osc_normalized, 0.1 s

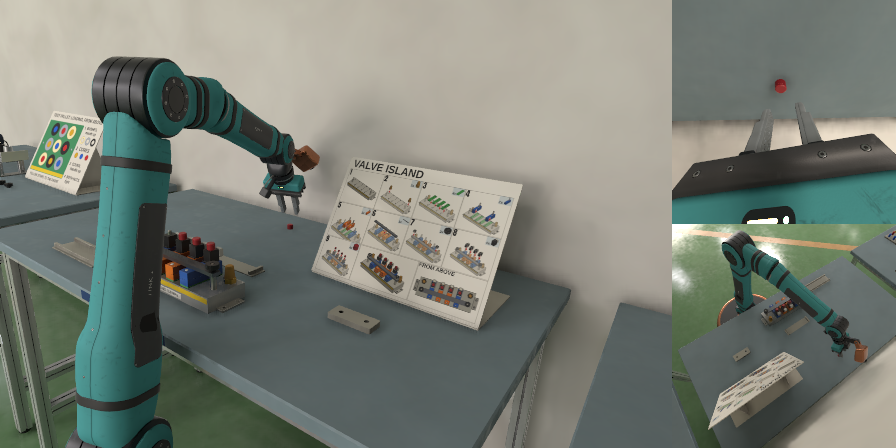R 828 97 65, 46 6 -89, -12 99 0, 32. Camera -385 -568 469, 88 37 -31, 40 -92 4

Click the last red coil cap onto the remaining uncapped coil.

[0.000, 0.001, -0.014, 0.000, 0.000, 0.000, 0.42]
